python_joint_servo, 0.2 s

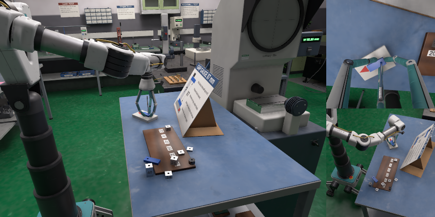R joints 68 -1 -88 61 -109 82 -4, 501 172 33, -3 2 -100, -39 -92 -1, 24, tips 0 -18 199, 16 9 199, -16 9 199. Torso joints 487. Base. Camera 422 -883 498, 14 91 -38, 99 -17 -3
arm.servo_j([1.192, -0.022, -1.532, 1.061, -1.900, 1.423, -0.075])
arm.gripper.move(0.024)
arm.move_thumb(0.000, -0.018, 0.199)
arm.move_index(0.016, 0.009, 0.199)
arm.move_middle(-0.016, 0.009, 0.199)
torso.move(0.487)
base.move(0.000, 0.000, 0.000)

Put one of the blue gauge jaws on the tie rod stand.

arm.servo_j([1.190, -0.022, -1.533, 1.057, -1.901, 1.419, -0.077])
arm.gripper.move(0.025)
arm.move_thumb(0.000, -0.019, 0.199)
arm.move_index(0.017, 0.010, 0.199)
arm.move_middle(-0.018, 0.010, 0.199)
